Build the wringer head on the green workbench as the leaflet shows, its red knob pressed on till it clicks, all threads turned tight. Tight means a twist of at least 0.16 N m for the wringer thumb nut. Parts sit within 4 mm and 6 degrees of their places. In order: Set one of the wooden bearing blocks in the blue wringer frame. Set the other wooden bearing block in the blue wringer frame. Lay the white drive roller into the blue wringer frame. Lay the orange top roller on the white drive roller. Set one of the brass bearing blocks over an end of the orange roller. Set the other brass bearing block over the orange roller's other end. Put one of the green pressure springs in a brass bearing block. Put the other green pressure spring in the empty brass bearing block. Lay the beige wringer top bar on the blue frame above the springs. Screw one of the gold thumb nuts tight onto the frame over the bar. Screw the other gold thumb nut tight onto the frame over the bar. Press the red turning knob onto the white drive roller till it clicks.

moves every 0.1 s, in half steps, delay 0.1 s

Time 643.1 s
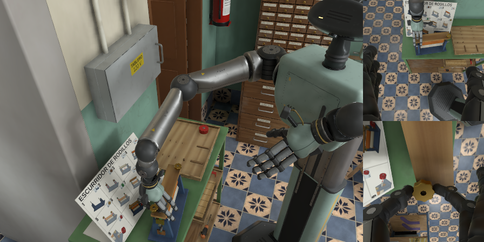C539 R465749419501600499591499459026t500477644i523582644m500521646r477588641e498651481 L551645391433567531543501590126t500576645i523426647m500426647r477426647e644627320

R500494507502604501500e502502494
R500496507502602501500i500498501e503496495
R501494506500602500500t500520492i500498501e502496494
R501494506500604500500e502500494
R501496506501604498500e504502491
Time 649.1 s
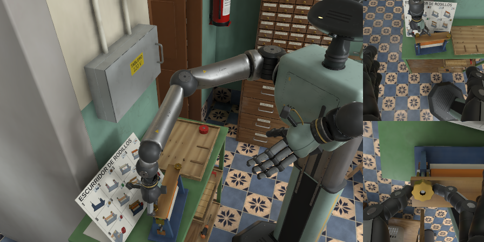C539 R465750420501600499522500598026t500476645i523587641m500520646r477588640e498646480 L551645391433567531543502590126t500576645i523426647m500426647r477426647e644627320

R498496506500604500500i500497502m500467484r500497501
R498496506500604500500e501514496
R498496506500606500500t500523491i500499500r500497502
R498496506500604500500i500501499r500495502e500502493
R498496506501604498500i500500499r500496502
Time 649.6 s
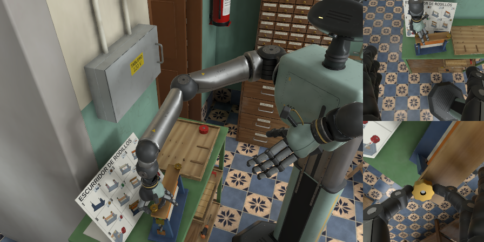C539 R465750419501600500594500535026t500477644i523583643m500521646r477583643e498652481 L551645391433567531543501590126t500576645i523426647m500426647r477426647e644627320

R500494507503604500500i500498501r500498501e504498488
R500496507502604501500i500496502r500498501e503494495
R500496507500604500500e501496496
R500494507500604500500e502500494
R501496508500602500500e500500493
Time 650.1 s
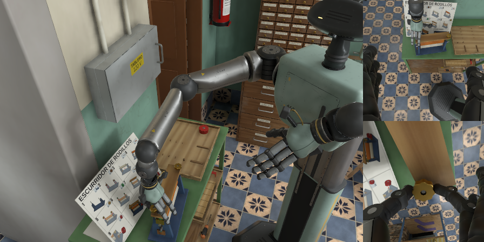C539 R465750419501600500581499441026t500477644i523581644m500521646r477579645e498651481 L551645391433567531543501590126t500576645i523426647m500426647r477426647e644627320

R501496508500602500500i500498501
R503496507501604498500e501500488
R503496507501604498500
R501494506503604500500e504500491
R501496506503604500500e505496489
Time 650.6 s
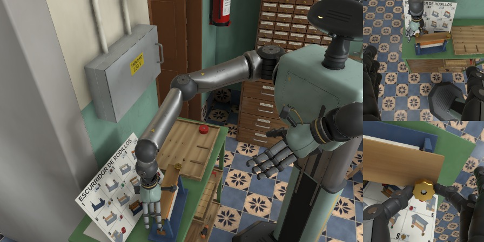C539 R465750420501600499497499400026t500478644i523579645m500522646r477578645e498652481 L551646391433567531543501590126t500576645i523426647m500426647r477426647e644627320

R502494504502604501500e505502493
R502494504500604500500e503496495
R502496504500604500500
R502494504500602500500
R500494503500602500500
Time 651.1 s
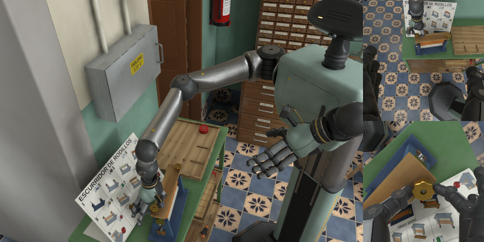C539 R465750420500600500415500447026t500477645i523579645m500521646r477578645e498652481 L551645391433567531543502590126t500576645i523426647m500426647r477426647e644627320

R500494503501584498500
R500494503500556500500t500521492m500469485
R500494503500532500500t500510497m500485495
R499494504500514500500t500500499m500500501
R500496503500500500500t500500499m500501500
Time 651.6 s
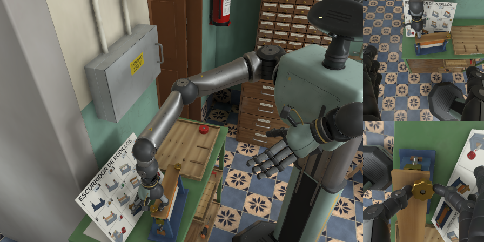C539 R465750420501600500401501511027t500476645i523579645m500521646r477578645e499656482 L551645391433567531543502590126t500576645i523426647m500426647r477426647e644627320

R500496503500490500500t500500499e503490490
R502496504500458500500m500501499
R503496502500422500500t500500499m500502500
R503500502498402499500t500497500m500504500
R503500502497396500500m500504500
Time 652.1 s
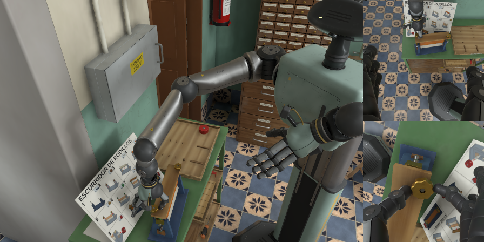C539 R465749420500600500402501481032t500473645i523579645m500523647r477578645e499653481 L551645391433567531543502590126t500576645i523426647m500426647r477426647e644627320

R502498504499396502500i500504498r500505498e500478493
R502498504500396500500t500499500i500513492r500514492
R503498502500396500500i500517489r500517489
R503500502498396499500i500516490r500516489
R502498504498396499500i500511492r500512491e503476485
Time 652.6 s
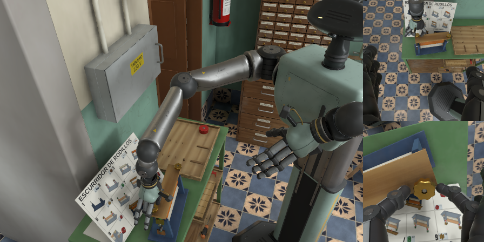C539 R465750420500600500461500408038t500471645i523589639m500527647r477589639e498648480 L551645391433567531543502590126t500576645i523426647m500426647r477426647e644627320

R502498504499398502500i500507494r500508494
R503498502499396502500i500504496
R503500502500396500500i500503497r500502498
R500498503500396500500e503494485
R500498503497398500500e503498495
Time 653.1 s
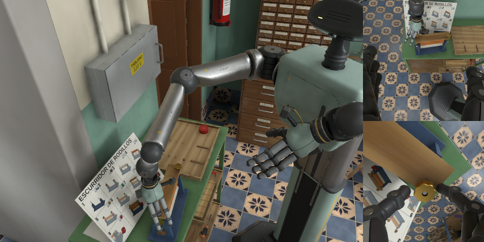C539 R465750420501600500556500417038t500471645i523601630m500527647r477602630e499642478 L551645391433567531543502590126t500576645i523426647m500426647r477426647e644628320

R502500504497396500500i500501500r500501499e501504498
R500498503499396502500e502506494
R502500504500398500500e503508490
R502496501500398500500e501504491
R500496503499398502500e501502496 Le498500499
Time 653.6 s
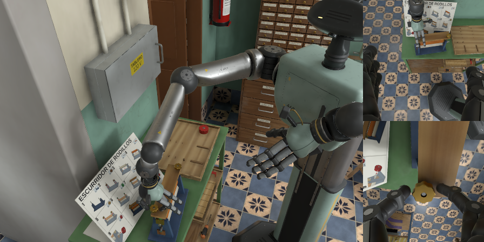C539 R465750420501600500600499500038t500471645i523603629m500527647r477602629e499642477 L551646391433567531543502590126t500576645i523426647m500426647r477426647e644628320

R502500504499396502500e501504496
R500498503497396500500e499502494
R504502505498396499500e500506493
R502498504500396500500e501504491
R502498501499398502500m500499500e502506494
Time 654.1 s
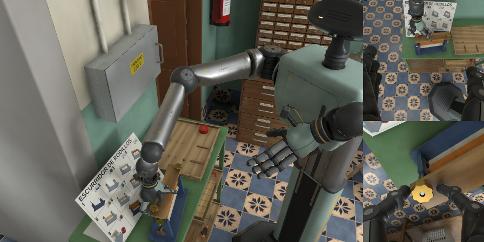C539 R465750420501600500556500583038t500471645i523603629m500527647r477602629e499641478 L551645391433567531543502590126t500576645i523426647m500426647r477426647e644627320

R502498501499420502500t500504500m500496500
R500498503500450500500m500495500
R503500502500476500500t500504500m500495500
Rt500499500m500495500
R502498504t500503499m500495498r500500501
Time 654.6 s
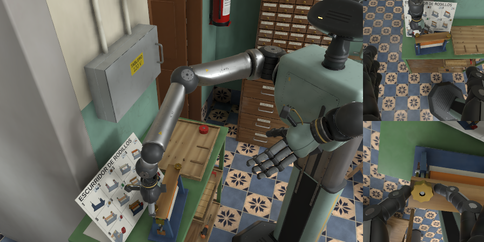C539 R465750420501600500497500600031t500474645i523603629m500523647r477602629e499641477 L551645391433567531543502590126t500576645i523426647m500426647r477426647e644627320

Rt500512496i500497502m500482493r500496503
Rt500521493i500494505m500471487r500494505
R502496504500532500500t500523491i500494505m500469485r500491507
R500496503500578500500t500524491i500494505m500469485r500494504
R500496503500604500500i500494505r500497502
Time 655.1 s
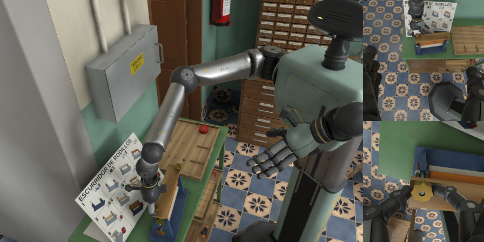C539 R465750420500600500506500600027t500475644i523598633m500520646r477594637e499641477 L551645391433567531543502590126t500576645i523426647m500426647r477426647e644627320

R500496503500610500500i500493505
R500496503500610500500i500493505r500501499
R499496504500610500500
R499496504500610500500
R499496504501610498500
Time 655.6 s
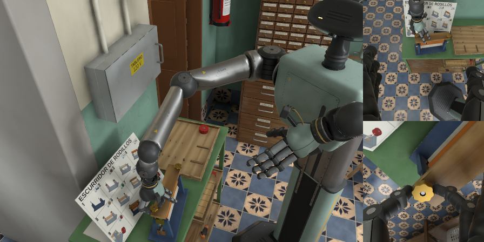C539 R465750420500600500588500548026t500476644i523589640m500520646r477585642e498648480 L551645391433567531543502590126t500576645i523426647m500426647r477426647e644627320

R499496504501610498500e504512491
R499496504502610501500t500521492m500467484e505498493
R499496504502594501500
R499496504500576500500e501502491
R498496506500564500500
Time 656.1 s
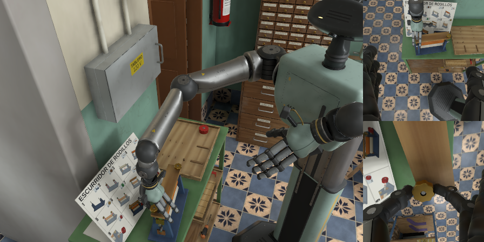C539 R465750419501600500588499453026t500477644i523588641m500521646r477584643e499652480 L551645391433567531543501590126t500576645i523426647m500426647r477426647e645627320

R498496506500562500500e502500494
R498496506500562500500e502494494
R498496506502560501500
R498496506502560501500
R500496507500560500500e501498496
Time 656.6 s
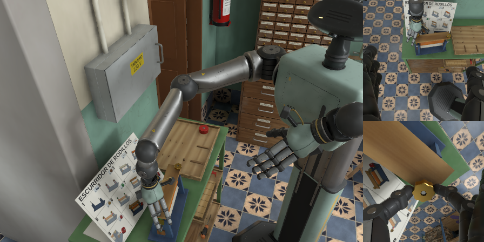C539 R465750419501600500546499411026t500477644i523588641m500521646r477584643e499652480 L551645391433567531543501590126t500576645i523426647m500426647r477426647e644627320

R502498504500498500500e503502490
hold
hold
hold
hold
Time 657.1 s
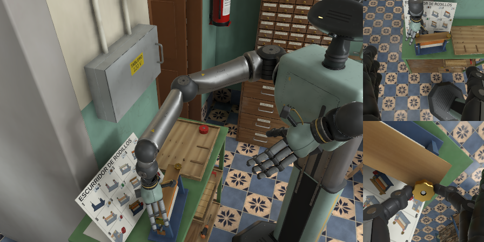C539 R465750419501600500537499407026t500477644i523588641m500521646r477584643e499652480 L551645391433567531543502590126t500576645i523426647m500426647r477426647e644627320

R499498504500506500500
R499498504500514500500
R499498504500516500500e503494490
R499498504500516500500
R499498504500518500500
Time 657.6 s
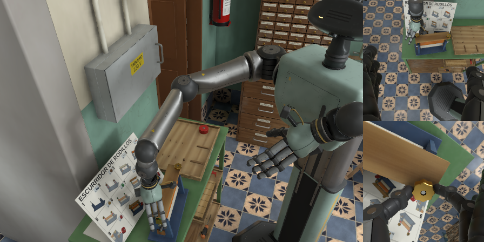C539 R465750419501600500527499404026t500477644i523588641m500521646r477584643e499652480 L551645391433567531543502590126t500576645i523426647m500426647r477426647e644627320

R499498504500520500500
R499498504502520501500
R499498504502518501500
R501498506500514500500
R501498506500512500500
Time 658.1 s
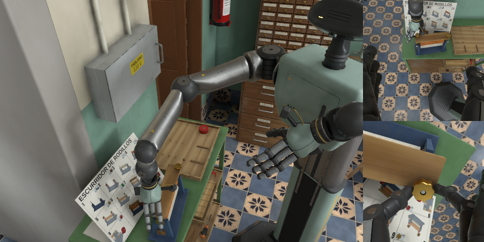C539 R465750419501600500512500401026t500477644i523588641m500521646r477584643e499652480 L551645391433567531543501590126t500576645i523426647m500426647r477426647e644627320

R501498506500510500500e501496491
R502498504500498500500e503502490
hold
hold
hold
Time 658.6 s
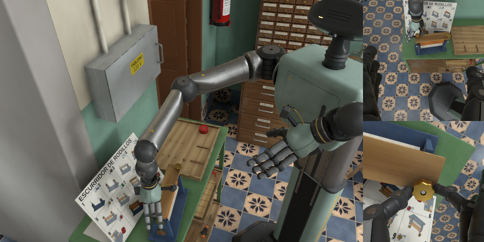C539 R465750419501600500512500401026t500477644i523588641m500521646r477584643e499653480 L551645391433567531543502590126t500576645i523426647m500426647r477426647e645627320

hold
Rt500517494m500472488r500504497
Rt500507498m500489497r500502499
Rt500499500m500500501r500501500
Rm500501500
Rt500499500
Rt500499500
Rt500497500i500503498m500502499r500503498
Rt500493500i500506496m500505499r500507495
Ri500510493m500506499r500511493
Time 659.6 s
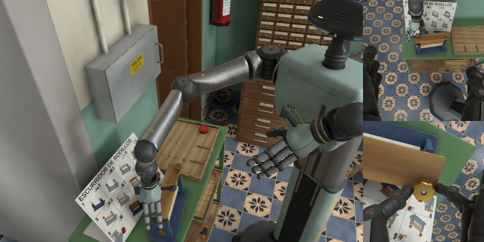C539 R465750420501600500511500401034t500474644i523589640m500525647r477586642e499653480 L551645391433567531543502590126t500576645i523426647m500426647r477426647e644627320

Rt500497500i500510492m500504500r500511492
Ri500508494m500501500r500511492
R503490502i500507494r500508494
R503478502i500504497r500505495
R500464503i500503497e500468500
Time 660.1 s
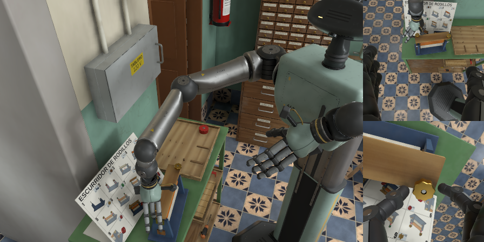C539 R465749419501600500511500401042t500469645i523601631m500529646r477601631e499652480 L551645391433567531543502590126t500576645i523426647m500426647r477426647e644627320

R502456504r500503498e496458495
R502466504i500502498e501472498
R503486502i500504496
Ri500504496r500501499
R500498503
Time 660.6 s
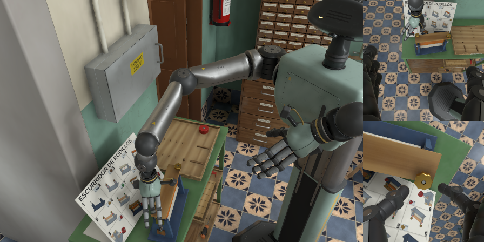C539 R465742419501600500511500401042t500469645i523600632m500529646r477603629e498645482 L551645391433567531543502590126t500576645i523426647m500426647r477426647e644627320

hold
Rt500495502i500500499m500505502r500497503
Rt500480505i500492506m500516504r500488509
Rt500466503i500486509m500532503r500479514
Rt500462499i500482511m500533500r500476514
Rt500473497i500488506m500529496r500482509
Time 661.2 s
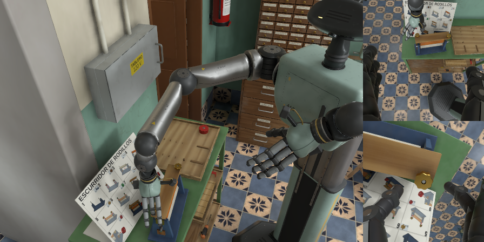C539 R465742420501600500511500401074t500454649i523590640m500545650r477592638e498645481 L551645391433567531543502590126t500576645i523426647m500426647r477426647e644627320

hold
Rt500492497i500501498
Ri500504497
R502496504499502502500t500498498i500499498m500499500r500498500
R502484518497510505500t500502499i500496498m500495500r500495500e493484527
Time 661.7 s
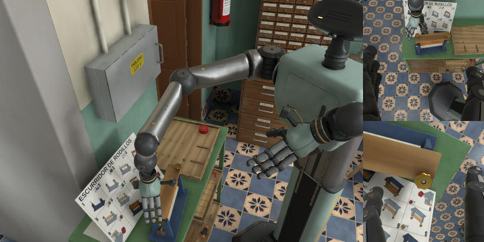C539 R465742420501600500511500401126t500427646i523573649m500574647r477574646e498645481 L551645391433567531543502590126t500576645i523426647m500426647r477426647e644627320

R500470534492518511500t500506500i500492498m500492500r500492500e482468563
R503472558484520518500t500509500i500492498m500490500r500490500e479482613
R506480578478522524500t500511500i500492499m500490500r500490500e485502646
R504484591475524529500t500509500i500491500m500489500r500490500
R509490605471526534500t500507500i500490500m500489500r500489500
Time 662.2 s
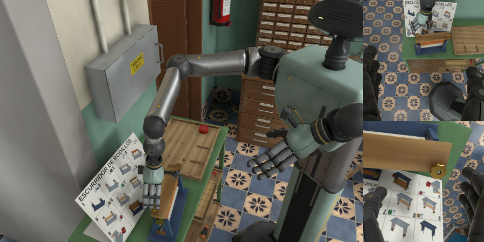C539 R465737431487599490496490401109t500435645i523562647m500562647r477562647e494641506 L551645391433567531543501590126t500576645i523426647m500426647r477426647e645627320

R517500615470526535500t500506500i500489500m500489500r500489500
R522504618470526532500t500506500i500490500m500490500r500489500
R524508618472526529500t500507500i500496500m500496500r500495500
R527512617475524524500t500508499i500496500m500496500r500496500
R528516616478524521500t500509499i500497500
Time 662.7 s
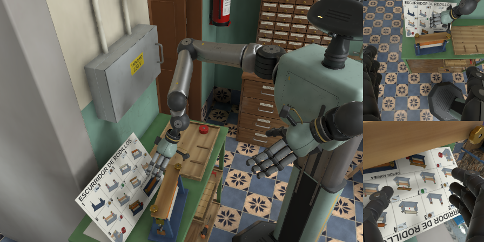C539 R467737461453584473480460411085t500445646i523548647m500547647r477547647e507647551 L551645392433567531543502590126t500576645i523426647m500426647r477426647e645627320

R529516614483524517500t500501500m500497500r500496500
R532518614486522512500t500498500i500500499m500500499r500499500
R533520612488522506500t500501500i500499500m500499500
R536522609490522503500r500499500
R540524607493524500500t500512500i500495500m500495500r500495500e570480540
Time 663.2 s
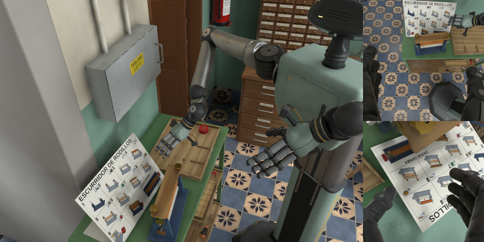C539 R475742492437573474467444424078t500449645i523546647m500545646r477544647e533646579 L551645392433567531543502590126t500576645i523426647m500426647r477426647e644627320

R541524605495524494500t500502500i500499500m500501500r500501500e565482536
R542526606498524489500t500501500m500501500r500502500e562478530
R543526602500524486500i500502500e555476522
R549530601501524481500e555478519
R550530599502524477500e548474515
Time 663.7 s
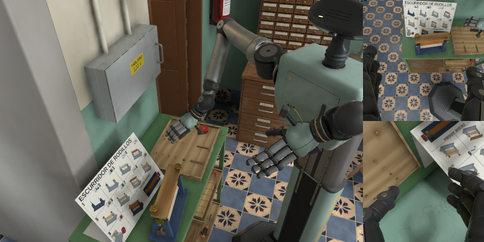C539 R486749522438577486447445435073t500454645i523544647m500544647r477545647e551640588 L551645392433567531543502590126t500576645i523426647m500426647r477426647e644627320

R550530599504526473500e539476511
R554534597505526472500e531480508
R553534594505528472500e519486504
R556538594505528469500e509490501
R559538593505528469500e498494499
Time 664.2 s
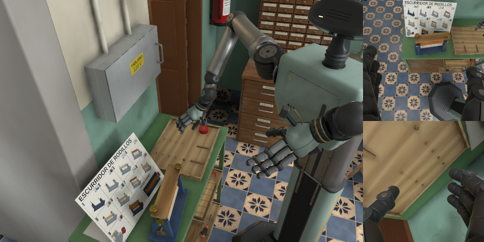C539 R501758549457590501422463450073t500453645i523545647m500544647r477545647e562635591 L551645392433567531543502590126t500576645i523426647m500426647r477426647e644627320

R560540592505530469500e494500498
R561544587505530469500
R561546583504532471500
R559548576505532476500
R554548565504530481500
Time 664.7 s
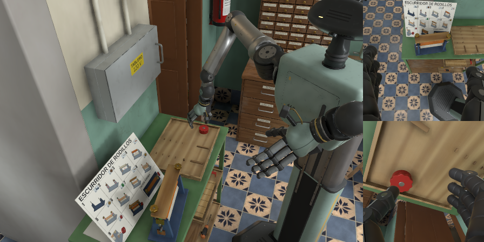C539 R517771574486598513404489475073t500453645i523545647m500544647r477545647e559635590 L551645392433567531543502590126t500576645i523426647m500426647r477426647e644628320

R539544545504526488500
R523532526503520495500e462514488
R512516511501510498500e473506490
hold
hold
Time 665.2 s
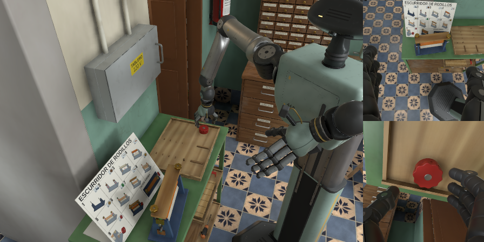C539 R526781585499599517400500495073t500453645i523545647m500544647r477545647e550638588 L550645392433567531543502590126t500576645i523426647m500426647r477426647e644627320

hold
hold
hold
R502498497
hold
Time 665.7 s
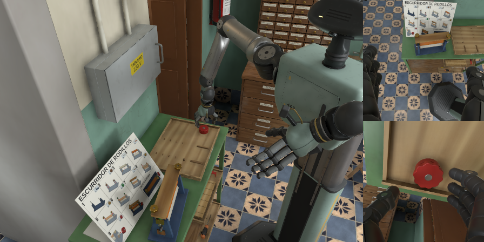C539 R526781585499599517400500495073t500453645i523545647m500544647r477545647e550638587 L551645392433567531543502590126t500576645i523426647m500426647r477426647e644627320

R502500497
hold
hold
R494518505
R487538511501498498500t500501500i500498500m500498500r500498500e450528477
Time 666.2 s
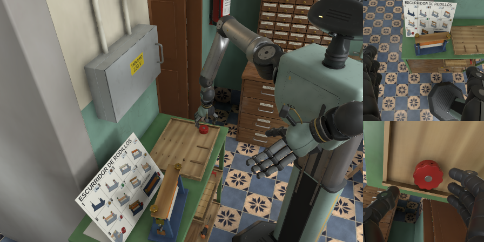C539 R526782585499599517400500495073t500453645i523545647m500544647r477545647e550638587 L551645392433567531543502590126t500576645i523426647m500426647r477426647e644627320

R489544509t500504500i500496500m500496500r500495500e446530476
R494538505500498500500t500507500r500496500e456526479
R498532503t500501500i500499500m500499500r500499500e466524483
R500526503t500502500i500498500m500499500r500499500e474522484
R503514502t500510499i500494500m500494500r500494500
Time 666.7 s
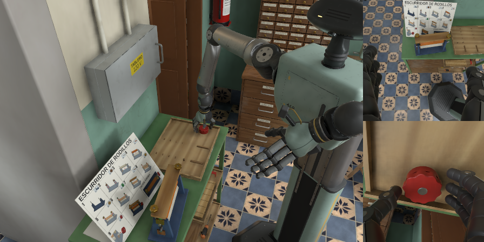C539 R523793586500599517400501494066t500457645i523542647m500541647r477542647e538645582 L550645392433567531543502590126t500576645i523426647m500426647r477426647e644627320

Rt500501500i500499500m500499500r500499500
hold
Rt500501500i500498500m500498500r500498500
Rt500506500i500494500m500494500r500494500
Rt500510500i500491500m500491500r500491500
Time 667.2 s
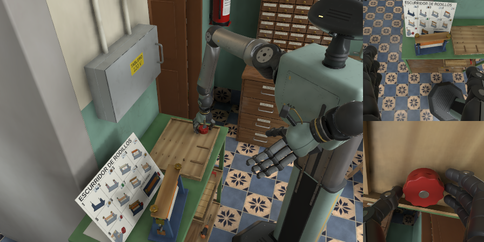C539 R523794587499599517400500494060t500460645i523540647m500538647r477539647e537647581 L551645392433567531543502590126t500576645i523426647m500426647r477426647e644627320

Rt500512500i500489500m500489500r500489500
Rt500499500i500488500m500500499r500489500
Rt500506499i500500499m500495499r500499500
Rt500518495i500499499m500488497r500496498
Rt500530490i500495498m500483497r500492497
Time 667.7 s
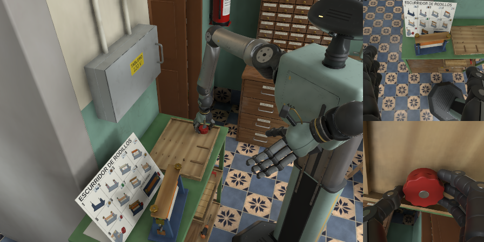C539 R524794587499599517400500494055t500464645i523530646m500537647r477528647e537647581 L551645392433567531543502590126t500576645i523426647m500426647r477426647e644627320

R503496500t500530489i500488497m500481496r500489496
R503488500t500530490i500486497m500476496r500486497
R501476498i500486497m500475495
R501462498t500528490r500486497
R503454500
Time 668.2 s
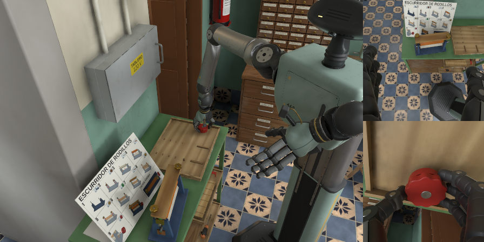C539 R523791587499599517400500494052t500468644i523529646m500538647r477528646e538645582 L550645392433567531543502590126t500576645i523426647m500426647r477426647e644627320

R503454500
R501458498
R501474498
hold
hold
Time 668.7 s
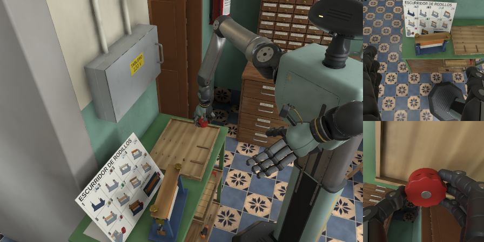C539 R523781587499599517400500494052t500468644i523529646m500538647r477528646e546637585 L551645392433567531543502590126t500576645i523426647m500426647r477426647e644627320

R503500500
R504496498499500502500
R501478488491500506500
R494462474485500511500
R483462444487498518500
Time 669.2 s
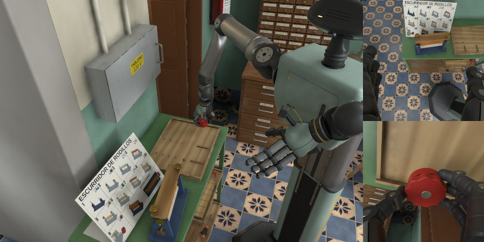C539 R523779585497599513400497494052t500468644i523529646m500538647r477528646e548636586 L550645392433567531543502590126t500576645i523426647m500426647r477426647e644627320

R475472411493498524500
R468486394503500527500
R462498387513502524500
R461504386515502520500
R462508387514500518500
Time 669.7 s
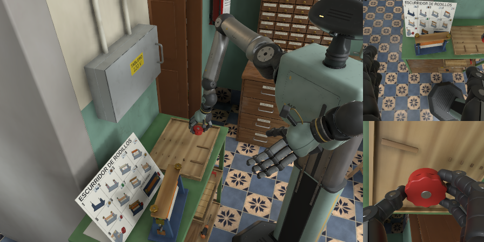C539 R514774559476596514403477493052t500468644i523529646m500538647r477528646e548636586 L551645392433567531543502590126t500576645i523426647m500426647r477426647e644627320

R461512389507500515500
R460514391495498511500
R462514395475496507500
R462514397459494503500
R465514411446492501500
